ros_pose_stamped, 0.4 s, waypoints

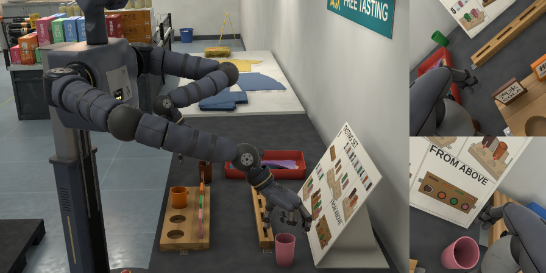R 751 -236 110, 0 0 -100, 99 12 0, 80, tips 15 -1 125, 24 94 126, 7 94 125, -10 40 66, -22 39 60. L 357 59 125, 0 0 -100, -95 -31 1, 75, tips 15 -1 125, 24 -91 126, 6 -92 126, -10 -40 66, -22 -40 59. Base. Camera 1020 -1343 785, -38 86 -35, 92 39 -4
right_pose: {position: {x: 0.7508, y: -0.2363, z: 0.1097}, orientation: {x: 0.662, y: 0.750, z: 0.000, w: 0.001}}
right_gripper: {position: 0.0797}
right_thumb: {thumb_x: 0.0151, thumb_y: -0.0008, thumb_z: 0.1246}
right_index: {index_x: 0.0239, index_y: 0.0940, index_z: 0.1257}
right_middle: {middle_x: 0.0066, middle_y: 0.0938, middle_z: 0.1251}
right_ring: {ring_x: -0.0102, ring_y: 0.0401, ring_z: 0.0660}
right_little: {little_x: -0.0217, little_y: 0.0387, little_z: 0.0596}
left_pose: {position: {x: 0.3566, y: 0.0589, z: 0.1251}, orientation: {x: 0.809, y: -0.588, z: -0.001, w: 0.003}}
left_gripper: {position: 0.0753}
left_thumb: {thumb_x: 0.0152, thumb_y: -0.0013, thumb_z: 0.1247}
left_index: {index_x: 0.0237, index_y: -0.0915, index_z: 0.1257}
left_middle: {middle_x: 0.0061, middle_y: -0.0917, middle_z: 0.1256}
left_ring: {ring_x: -0.0100, ring_y: -0.0400, ring_z: 0.0658}
left_little: {little_x: -0.0218, little_y: -0.0395, little_z: 0.0591}
base: {forward: 0.0000, left: 0.0000, turn_left: 0.000}

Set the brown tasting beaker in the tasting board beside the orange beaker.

right_pose: {position: {x: 0.7509, y: -0.2363, z: 0.1098}, orientation: {x: 0.662, y: 0.750, z: 0.000, w: 0.001}}
right_gripper: {position: 0.0798}
right_thumb: {thumb_x: 0.0152, thumb_y: -0.0007, thumb_z: 0.1246}
right_index: {index_x: 0.0238, index_y: 0.0942, index_z: 0.1256}
right_middle: {middle_x: 0.0065, middle_y: 0.0940, middle_z: 0.1251}
right_ring: {ring_x: -0.0103, ring_y: 0.0404, ring_z: 0.0655}
right_little: {little_x: -0.0214, little_y: 0.0387, little_z: 0.0597}
left_pose: {position: {x: 0.3501, y: 0.1486, z: 0.1034}, orientation: {x: 0.819, y: -0.574, z: 0.000, w: 0.001}}
left_gripper: {position: 0.0758}
left_thumb: {thumb_x: 0.0153, thumb_y: -0.0011, thumb_z: 0.1247}
left_index: {index_x: 0.0237, index_y: -0.0917, index_z: 0.1257}
left_middle: {middle_x: 0.0061, middle_y: -0.0918, middle_z: 0.1256}
left_ring: {ring_x: -0.0101, ring_y: -0.0408, ring_z: 0.0651}
left_little: {little_x: -0.0213, little_y: -0.0395, little_z: 0.0584}
